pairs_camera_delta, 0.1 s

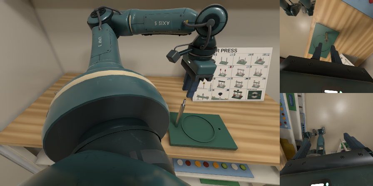R 350 341 -68, 0 77 64, 30 61 -74, 110. L 166 -8 408, 0 78 63, -7 -63 77, 29. Base. Head 72 39. Camera 483, 0 -77 -64

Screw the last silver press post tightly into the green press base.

R: position x=+0 y=+0 z=+0 | L: position x=-7 y=-32 z=-18 rotation rx=+0.0 ry=-7.3 rz=-5.3 grip=+7
